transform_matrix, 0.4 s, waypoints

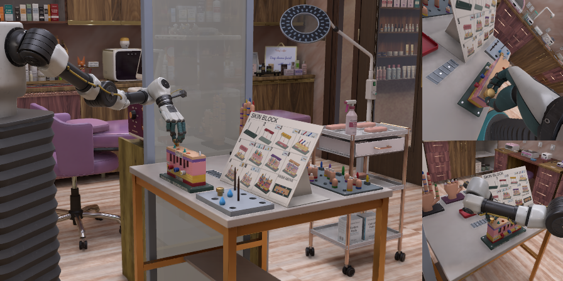R 553 -386 158, 0 0 -100, -51 -86 0, 19, tips 15 29 124, 24 62 125, 6 62 125, -10 43 56, -22 42 51. Base. Camera -1438 -1453 588, 89 41 -19, 42 -91 0
matrix: 0.861 -0.509 -0.004 0.553 -0.509 -0.861 0.000 -0.386 -0.003 0.002 -1.000 0.158; gripper: 0.019; thumb: 0.015 0.029 0.124; index: 0.024 0.062 0.125; middle: 0.006 0.062 0.125; ring: -0.010 0.043 0.056; little: -0.022 0.042 0.051
base: 0.000 0.000 0.000

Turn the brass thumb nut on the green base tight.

matrix: 0.882 -0.471 -0.005 0.552 -0.471 -0.882 0.000 -0.387 -0.005 0.002 -1.000 0.159; gripper: 0.023; thumb: 0.015 0.025 0.124; index: 0.023 0.065 0.125; middle: 0.006 0.066 0.125
